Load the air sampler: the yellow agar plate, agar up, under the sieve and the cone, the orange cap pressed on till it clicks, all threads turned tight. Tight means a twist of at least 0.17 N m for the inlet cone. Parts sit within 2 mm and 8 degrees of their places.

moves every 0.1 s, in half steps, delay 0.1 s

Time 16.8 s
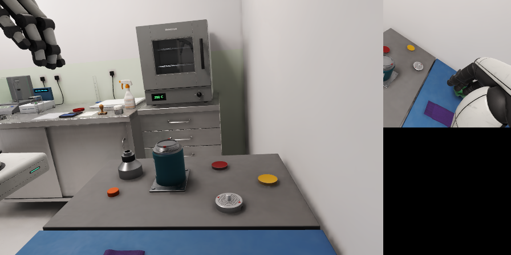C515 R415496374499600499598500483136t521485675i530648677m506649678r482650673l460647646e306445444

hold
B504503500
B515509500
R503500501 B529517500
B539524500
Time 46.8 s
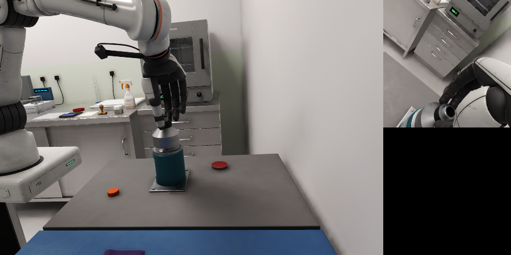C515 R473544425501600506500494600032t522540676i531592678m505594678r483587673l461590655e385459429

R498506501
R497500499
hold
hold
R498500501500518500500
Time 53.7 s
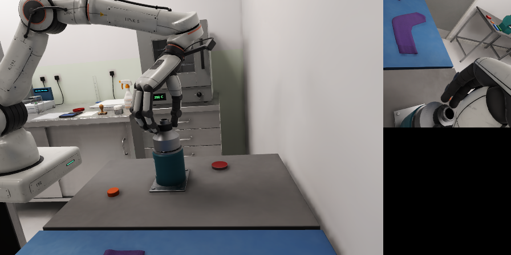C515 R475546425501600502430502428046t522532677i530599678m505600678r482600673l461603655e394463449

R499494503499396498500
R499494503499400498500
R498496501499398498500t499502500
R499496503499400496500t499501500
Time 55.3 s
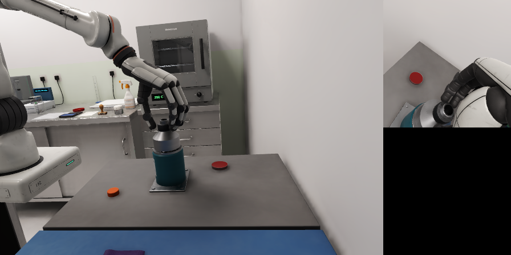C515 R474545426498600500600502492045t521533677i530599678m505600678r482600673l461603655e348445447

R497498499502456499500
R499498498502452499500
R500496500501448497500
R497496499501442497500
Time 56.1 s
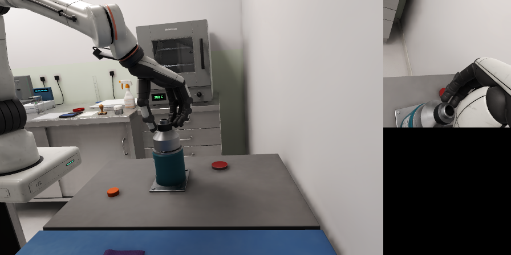C515 R474545426500600498570502572045t521533677i530600678m505600678r482600673l461603655e362448439

R497500497501406502500
R497500497501406502500
R497500497501408504500
R499500498501426504500
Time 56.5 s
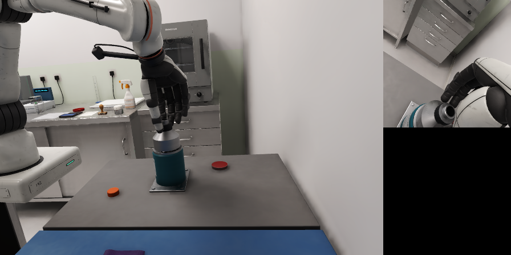C515 R473545426502600498506502600045t521533677i530600678m505600678r482600673l461603655e380456432

R500500500501450504500
R498498501499474504500
hold
hold
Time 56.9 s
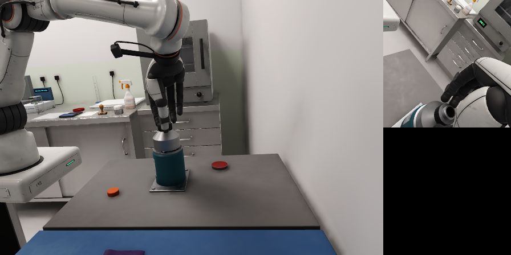C515 R473545425501600499473501596045t521533677i530600678m505600678r482600673l461603655e391463430

R497500499
hold
hold
Rt500506500i500495500m500494500r500495500l500494500
R498500501500502500500t500510500i500490500m500490500l500490500
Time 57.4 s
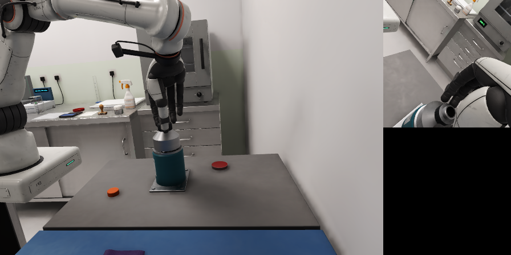C515 R473545425500600499474501597045t521533677i530600678m505600678r482600673l461603655e392463430

R498500501500504500500t501504500i500499500m500499500r500495500l500495500
R497498499499504498500t501509498i500498499m501499499r500496500l500498500
R497500499499506498500t502517495i500495498m501497498
R498498501502512499500t502519494i500491497m500494497
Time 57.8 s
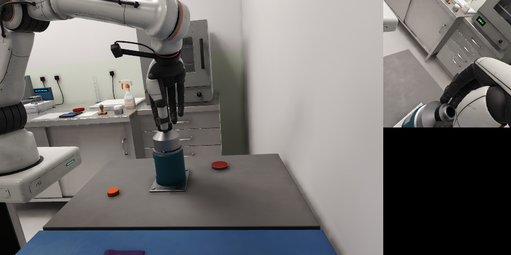C515 R473546425500600498476502597035t521539677i530595678m505596678r483594673l460596655e391463430

R499498503502526499500t502519495i500491498m500493498
R497496503500544500500t502520494
R497496503500566500500t501517495i499492498
R499496503500586500500t502519494i499490497m500493497
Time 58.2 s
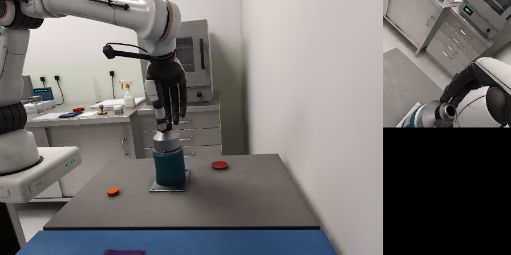C515 R473546425499600499496501600032t522541676i530594677m506596678r483592673l460596655e387460430

R501496502499594498500
R501496502499594496500t501521494i499488497m500491497r500498500l501498500
R501496502499590496500
R502496499499582496500
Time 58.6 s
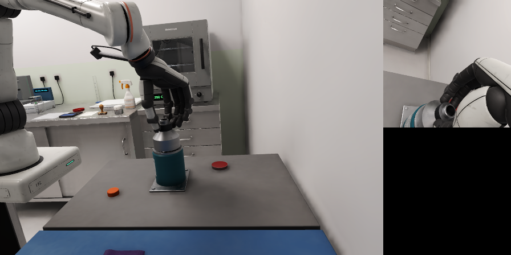C515 R473546426497600499559502580032t523541676i530594677m505596677r483592673l461595655e370451436

R502496499499574496500
R501496497497562497500
R501496496497556499500
R503498495497552499500
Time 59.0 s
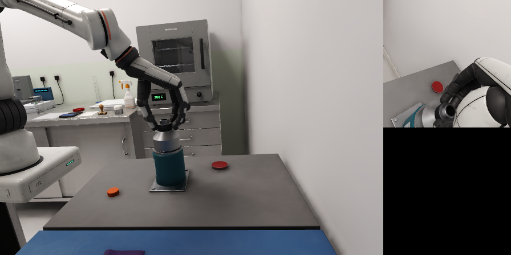C515 R474546427498600501593502536032t523541676i530594677m505595677r483590673l461594655e355446443

R503498495497548499500
R500498494496544499500
R500498494496540501500t498521494m501492498
R502498493498538501500
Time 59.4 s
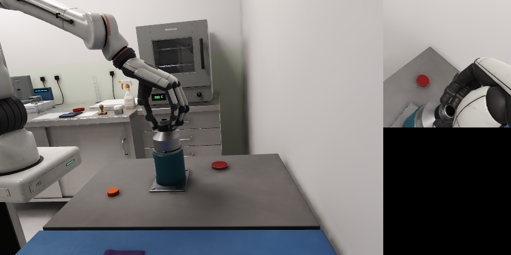C515 R474546427499600501600501499032t523541676i530594677m505595677r483590673l461594655e349445446

R500498494498538501500
R500498492496540501500
R500500492496542501500
R500500492499544503500
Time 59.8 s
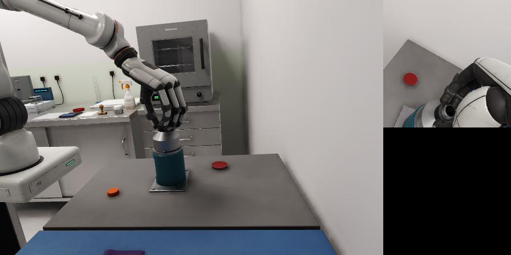C515 R475546427499600502595501470032t523541676i530594677m506595678r483590673l461594655e347445447

R499500490499548503500
R499500490497554503500
R499500490497562503500
R498500488499578503500t497522494
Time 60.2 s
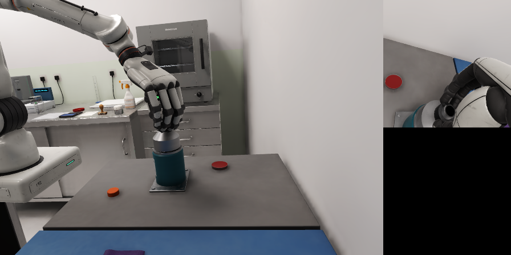C515 R475546427500600502578502438032t523541676i530594677m506595678r483590673l461594655e349445448

R496500489499592503500
R496500487497600505500
R494500487497602505500
R493500490499606504500
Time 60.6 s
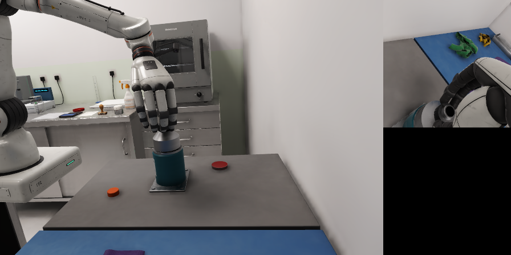C515 R476546427501600502525502403032t522540677i530593677m506594678r483590673l461594655e364448450

R491502490499606504500t497524493i500491498m500494498
R491502490502608506500
R489502493502606506500
R487502493501606504500
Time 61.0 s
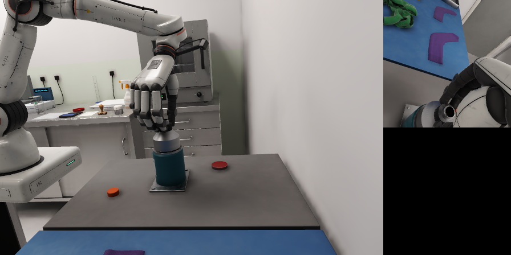C515 R476546425503600501448502415032t522539677i530592677m506594678r483590673l461594655e386457451

R488502495501608504500
R489502497503608503500
R489502499505604503500t500525493i499494498m501495498
R490502501505596503500
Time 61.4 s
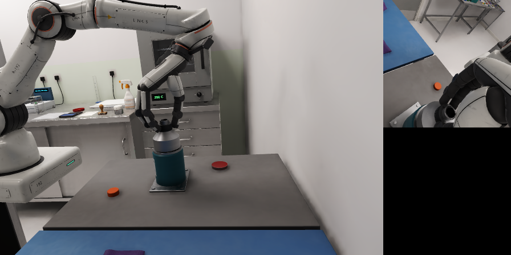C515 R475546424503600499402502479032t519539677i530591677m506594678r483590673l461594655e402469444

R490500501505588503500t502525493
R492500502503580501500i499493498
R492500502503576501500
R493498504504574501500
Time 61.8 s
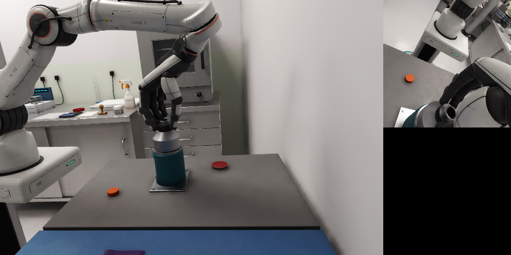C515 R474546424501600498410502544032t518539676i530591677m506595678r483590673l461594655e404473436

R495498504504562499500t505524493m500493498
R495498504504546499500
R497498503504524499500
hold
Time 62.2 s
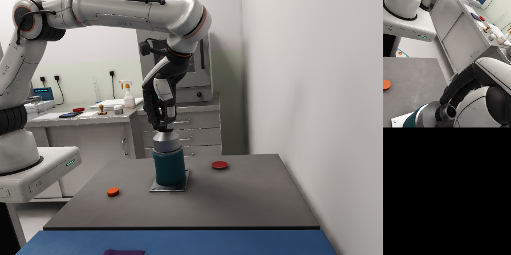C515 R474546425500600498440502580032t518540676i530592677m506595678r483590673l461594655e399469432

hold
Rt503516496i500494498m500494498
Rt501505499i500498500m500498500
R496498501500498500500t500499500i500501500m500501500r500501500l500501500
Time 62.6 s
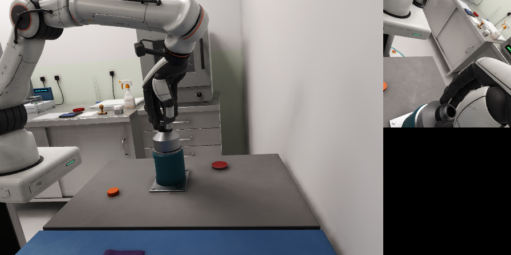C515 R474546425501600499442502582032t519540676i530592677m506595678r483590673l461594655e399469431

R496498501500496500500t500499500i500501500m500502500r500502500l500502500
R496498501500494500500t500499500i500502500m500502500r500503500l500503500
R498498501502492499500t500499500i500503500m500503500r500503500l500503500
R498498501502480499500t500497500i500504500m500503500r500504500l500504500
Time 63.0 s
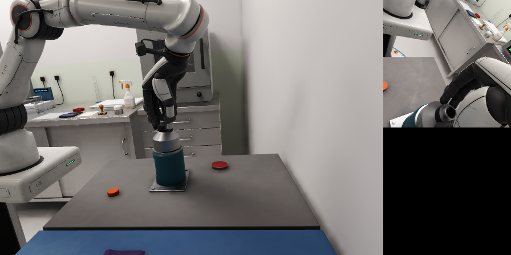C515 R473546425501600499440502580037t519537677i530594677m506597678r483592673l461595655e399469431

R498500501500462500500t500497499i500502500m500502500
R500500500498446501500
R500500500498434501500t501498500i500501500r500504500l500504500
R500500500498426501500t501499501r500504500l500504500
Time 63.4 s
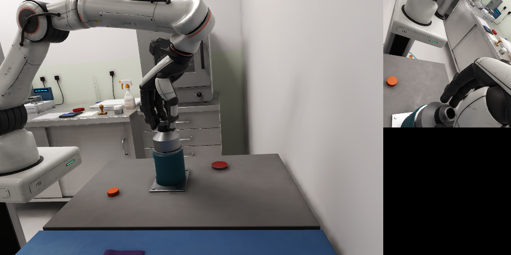C515 R474546425502600500421502561043t519534676i530597678m506600678r482596673l461599655e402471433

R500500500498424501500t501500501i500502501
R500502500498418501500t501500500
R500500500498408501500
R500498500498404501500t501500500
